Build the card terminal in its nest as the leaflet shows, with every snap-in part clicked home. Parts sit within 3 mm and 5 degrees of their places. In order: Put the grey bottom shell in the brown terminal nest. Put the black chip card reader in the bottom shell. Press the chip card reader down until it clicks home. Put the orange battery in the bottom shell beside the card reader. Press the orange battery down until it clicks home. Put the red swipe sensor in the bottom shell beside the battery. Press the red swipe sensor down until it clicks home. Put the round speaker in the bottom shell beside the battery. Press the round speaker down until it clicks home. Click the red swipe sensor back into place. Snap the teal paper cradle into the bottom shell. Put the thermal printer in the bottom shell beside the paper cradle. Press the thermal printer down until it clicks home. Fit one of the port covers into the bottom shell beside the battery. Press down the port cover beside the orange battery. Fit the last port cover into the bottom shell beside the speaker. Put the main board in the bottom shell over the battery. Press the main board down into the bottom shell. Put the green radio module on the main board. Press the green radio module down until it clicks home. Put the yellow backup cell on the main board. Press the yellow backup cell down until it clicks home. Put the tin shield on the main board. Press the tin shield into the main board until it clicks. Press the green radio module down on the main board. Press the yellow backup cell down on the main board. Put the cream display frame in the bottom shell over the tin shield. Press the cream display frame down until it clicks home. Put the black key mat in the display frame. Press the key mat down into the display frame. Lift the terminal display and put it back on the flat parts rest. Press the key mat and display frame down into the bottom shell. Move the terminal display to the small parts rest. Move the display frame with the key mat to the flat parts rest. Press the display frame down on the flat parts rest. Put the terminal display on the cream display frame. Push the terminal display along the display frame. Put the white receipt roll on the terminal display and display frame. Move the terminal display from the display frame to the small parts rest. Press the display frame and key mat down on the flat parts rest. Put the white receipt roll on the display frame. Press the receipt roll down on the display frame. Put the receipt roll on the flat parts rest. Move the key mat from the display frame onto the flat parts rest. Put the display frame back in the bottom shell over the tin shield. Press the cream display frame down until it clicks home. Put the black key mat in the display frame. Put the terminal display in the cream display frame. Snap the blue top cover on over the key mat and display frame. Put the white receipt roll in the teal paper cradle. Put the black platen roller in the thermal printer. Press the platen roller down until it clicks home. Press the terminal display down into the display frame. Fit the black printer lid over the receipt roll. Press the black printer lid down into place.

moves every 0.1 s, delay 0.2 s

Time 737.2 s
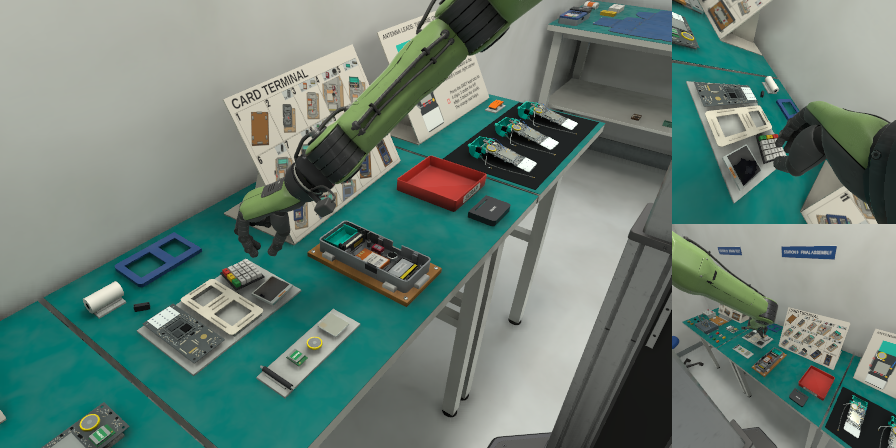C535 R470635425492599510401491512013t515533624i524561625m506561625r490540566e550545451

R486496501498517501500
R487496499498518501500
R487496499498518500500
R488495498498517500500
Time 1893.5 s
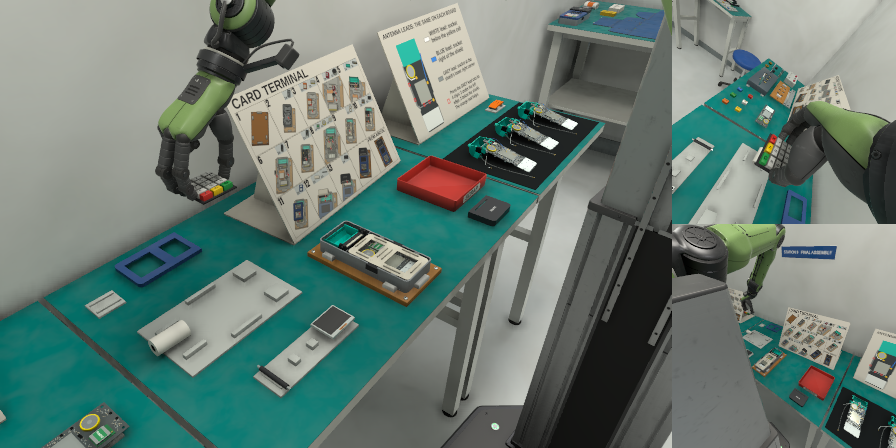C535 R458590405499600499437498423046t515514625i523575625m506576625r490542556e503486460

R517520517500499500500
R518522519
R519521519
R520520518500500499500
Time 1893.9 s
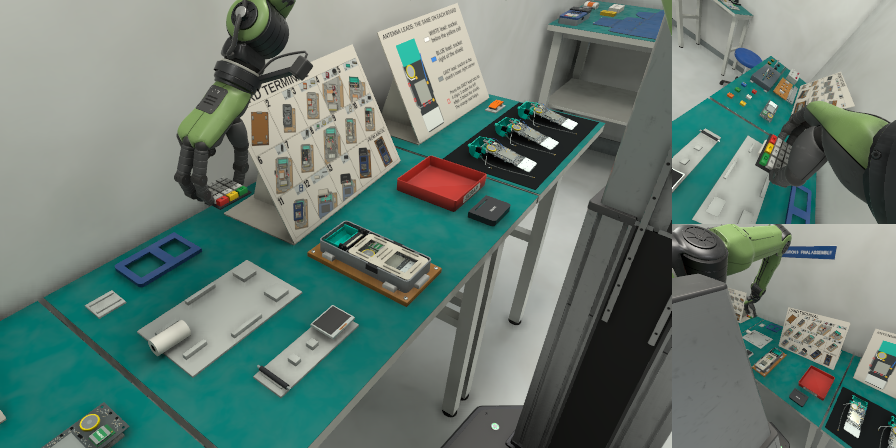C535 R463596411499600498437498422046t514514624i524575625m506575625r490543556e505491467

R521520517
R521520516
R522520516500499500500
R524521515
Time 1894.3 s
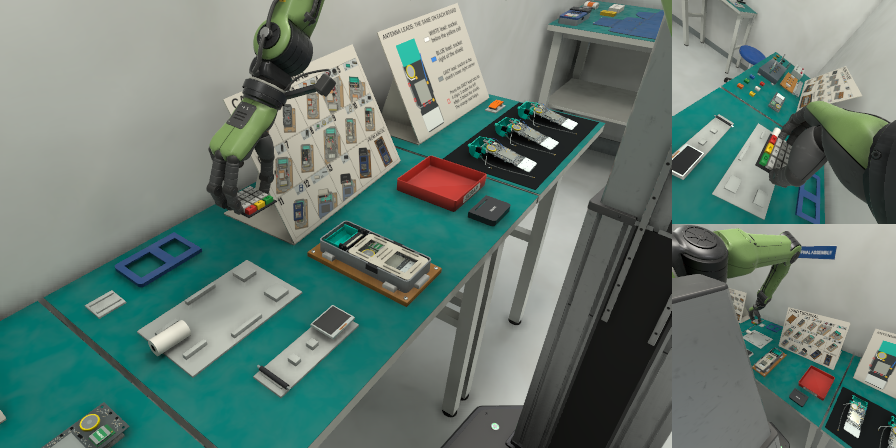C535 R471605419500600498437499422046t514514624i524575625m506575625r490543556e511499475

R526521514
R527520512
R527519511
R527518509
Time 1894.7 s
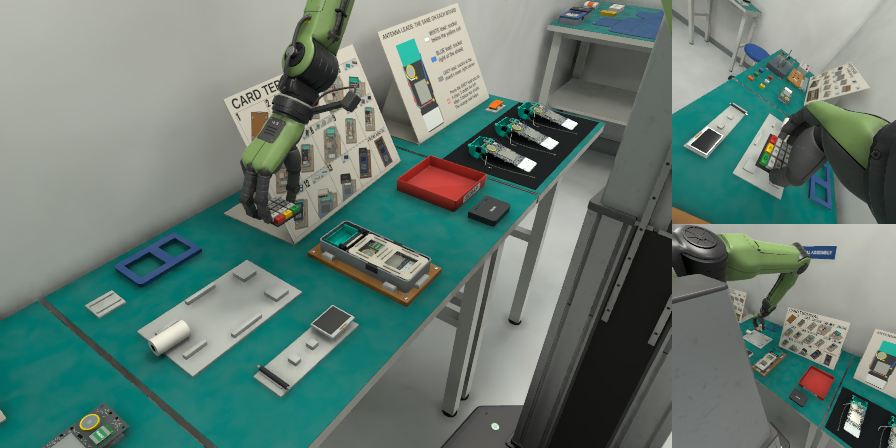C535 R481614425500600498438498422046t514514624i524575625m506575625r490543556e519508484

R528518509500499500500
R528518508
R529517507
R530516505
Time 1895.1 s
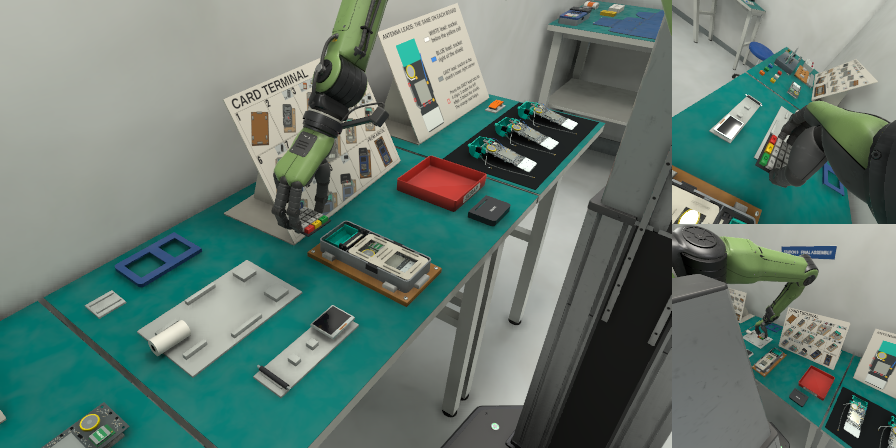C535 R492621430500600498438498421046t514514624i524575625m506575625r490543556e528517491

R531515503
R532515503
R533515502
R532515501
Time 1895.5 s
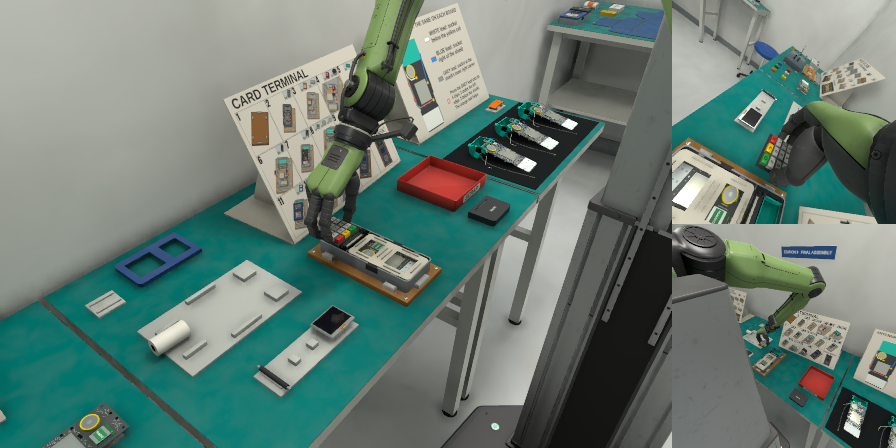C535 R504628433499600498439498421046t514514624i524575625m506575625r490543556e540525496

R532514500500499501500
R532512498
R530510497
R525508497501500500500
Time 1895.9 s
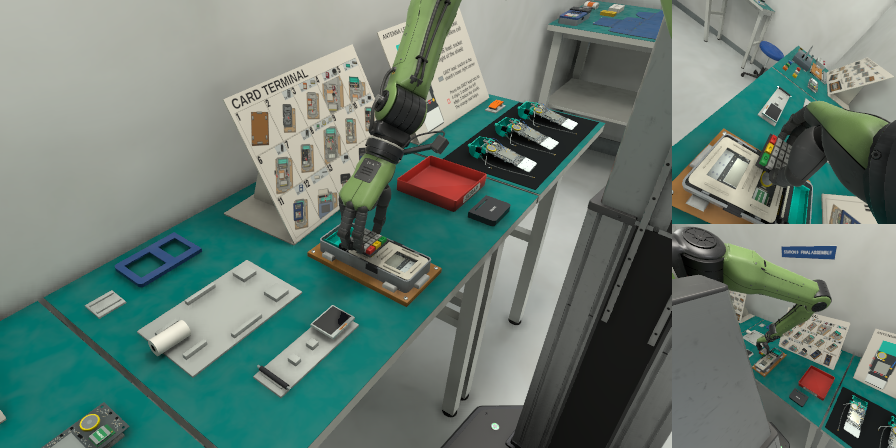C535 R518635434499600498439498421046t514514624i524575625m506575625r490543556e553533499

R519505497
R513503498
R510502498
R507501499
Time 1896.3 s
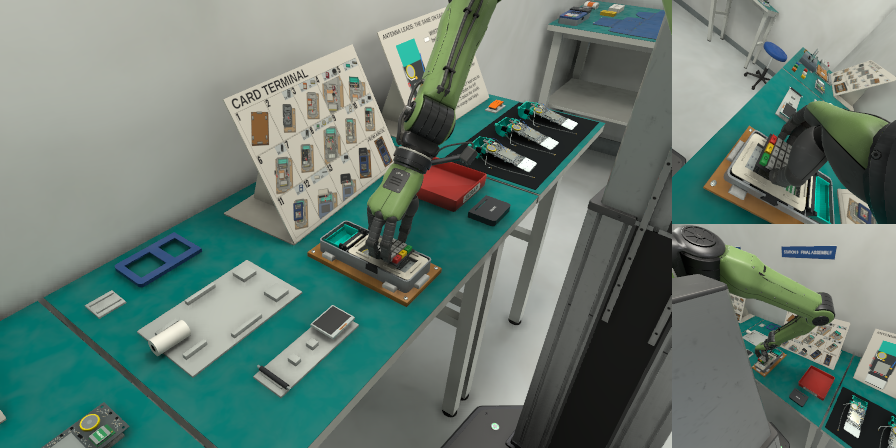C535 R528638432498600499439498421046t514514624i524575625m506575625r490543556e566539499

R504500499
hold
hold
R500500500
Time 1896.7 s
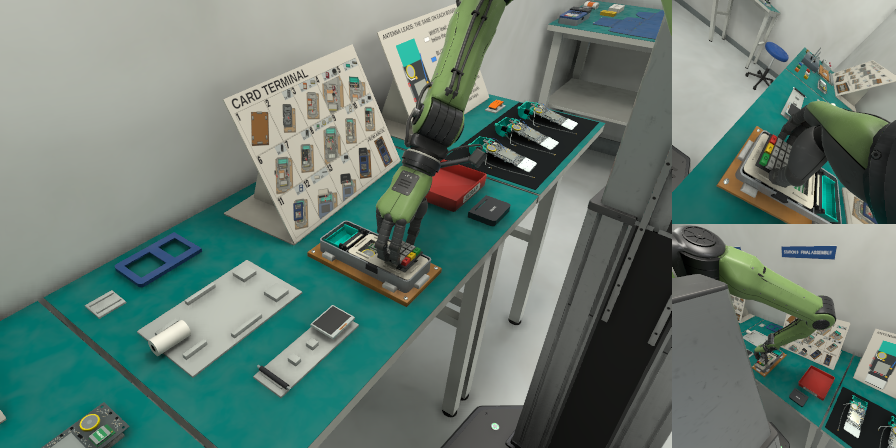C535 R531639432498600499439498421046t514514624i524575625m506575625r490543556e569540499

hold
hold
hold
Rt502513499m500494499
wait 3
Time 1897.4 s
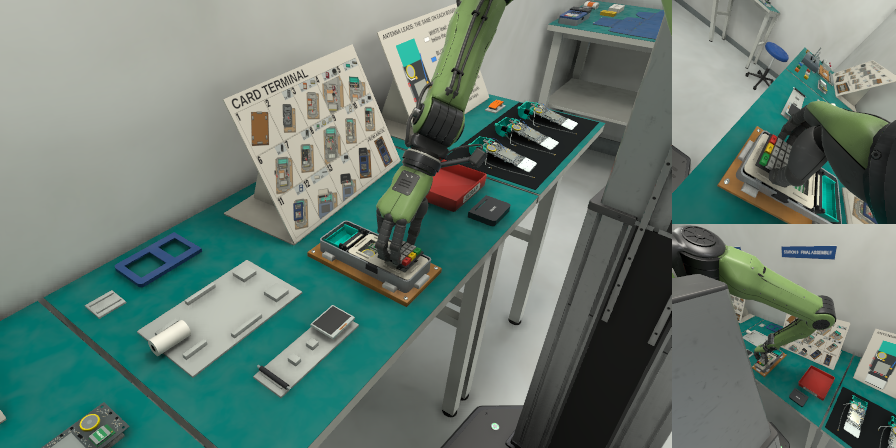C535 R531639432498600499439498421046t515514624i524575625m506575625r490543556e569540499

R501500500
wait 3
R500502499
R500506499e501506500
R500508500
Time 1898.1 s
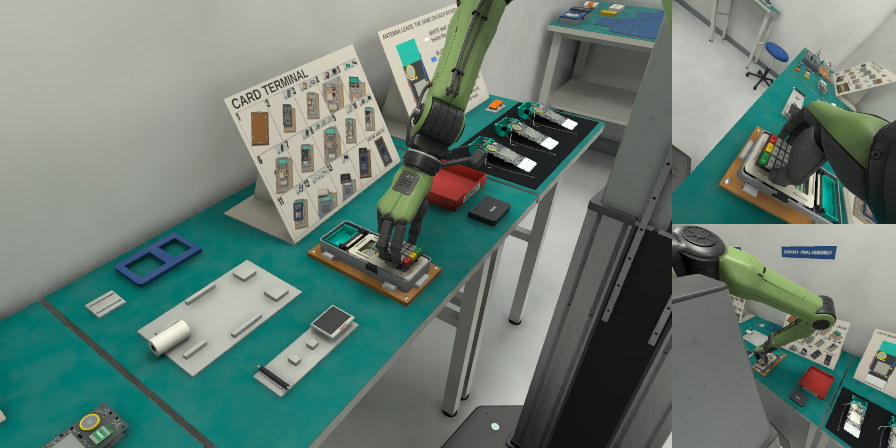C535 R532639432498600499439498421045t515515624i524575625m506575625r490543556e569540499

R500506500e499506500
hold
hold
hold
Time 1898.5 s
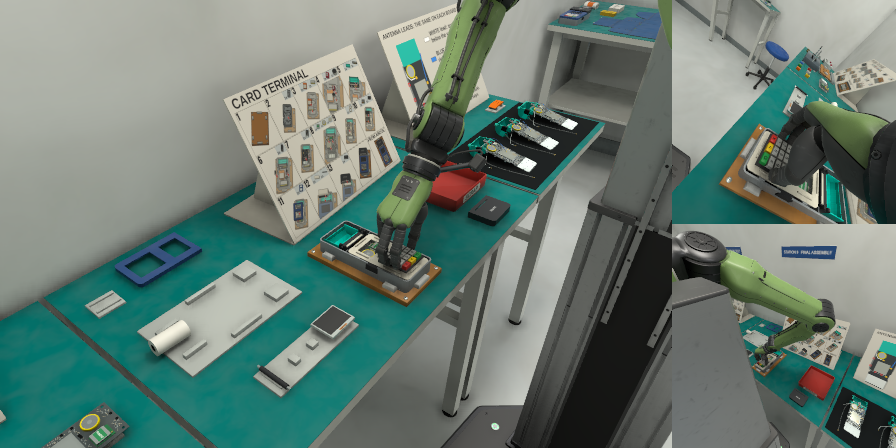C535 R532642432498600499439498421045t515515624i524575625m506575625r490543556e569542499

hold
hold
Rt500512498
hold
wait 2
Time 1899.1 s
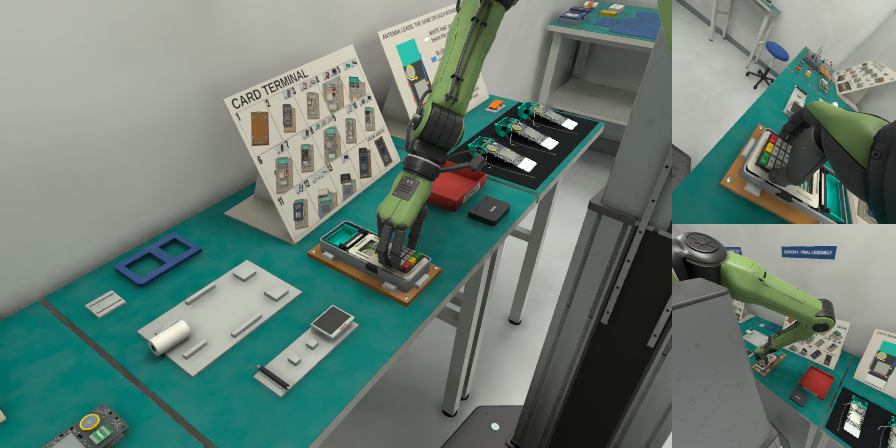C535 R532641432498600499439498421046t515515624i524575625m506575625r490543556e569542499

R500500499
R500500499500501500500
hold
R500500499
hold
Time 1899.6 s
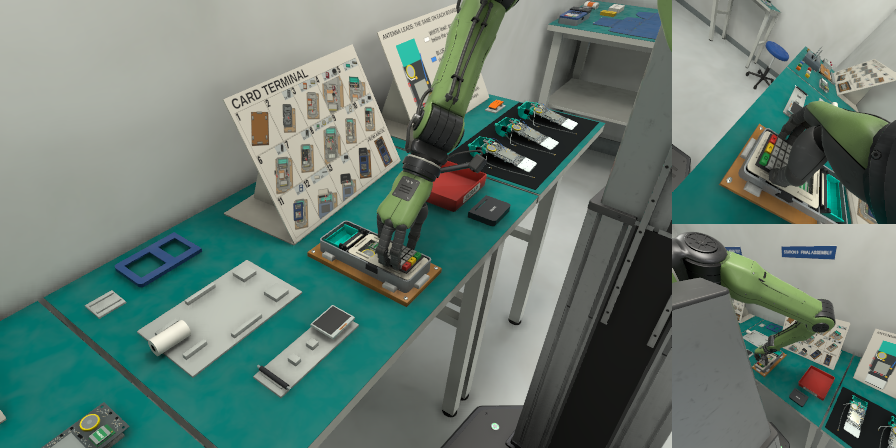C535 R532642432498600499439498421045t515515624i524575625m506575625r490543556e569542499

hold
R500500500
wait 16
R501500501
hold
hold
R500500500
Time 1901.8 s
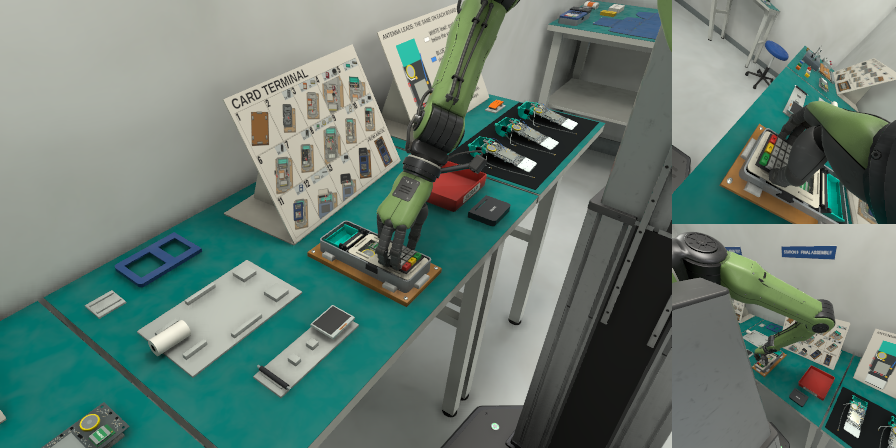C535 R532642432498600499439498421045t515515624i524575625m506575625r490543556e570543499

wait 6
Rt501512499i499494500m501493498
hold
R500501500
hold
R500501500
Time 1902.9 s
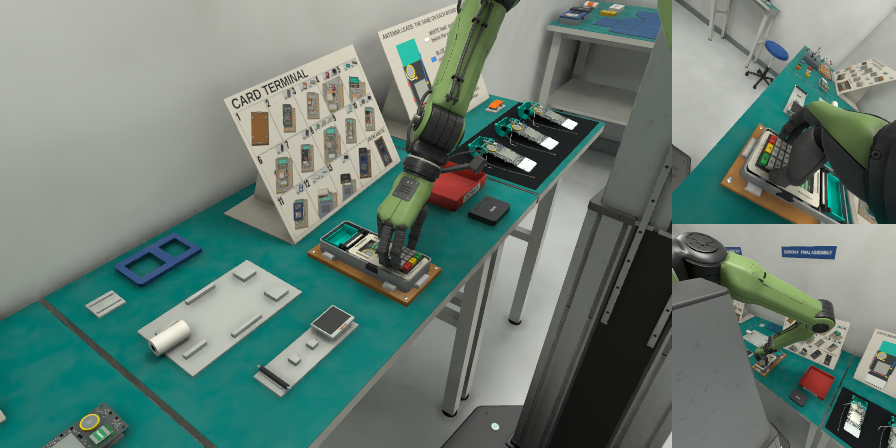C535 R532642432498600499439498421046t515514624i524575626m507575625r490543556e570543499

hold
hold
hold
hold
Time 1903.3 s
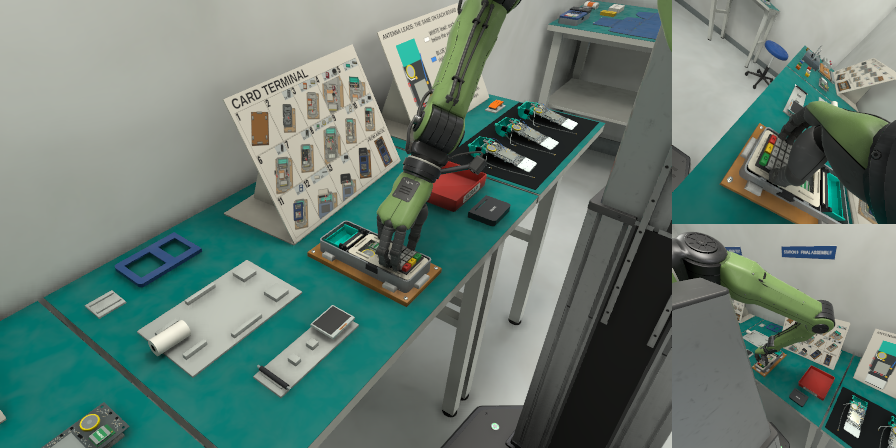C535 R532642432498600499438498421045t515514624i524575626m507575625r490543556e570543499

hold
Rt502513499i499494499
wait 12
R500501499
hold
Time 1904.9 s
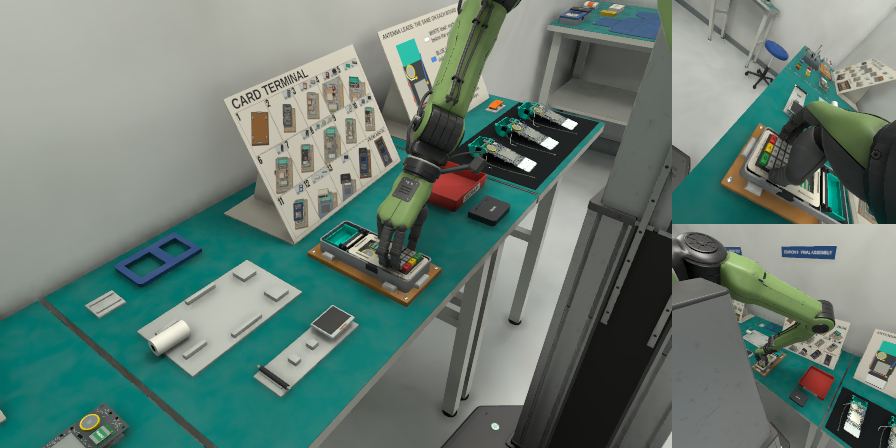C535 R532642432498600499438498421045t515515625i523575626m507575625r490543556e570543499

R500500499
hold
hold
hold
